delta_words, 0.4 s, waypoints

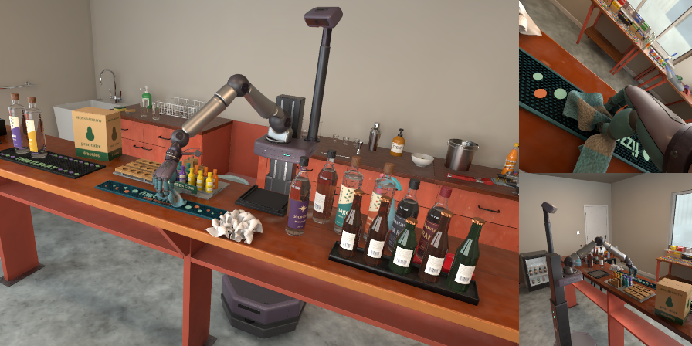R -318 637 1349, 0 100 0, -35 0 -94, 8, tips 13 31 125, 21 54 126, 3 55 126, -13 48 122, -28 49 109. Base. Camera 674, 3 35 93, 100 -9 0

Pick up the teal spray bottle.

R left 1 up 32 away 1 tipaway 0 open 46t502479499i500528499m500527499r499534501l500535500
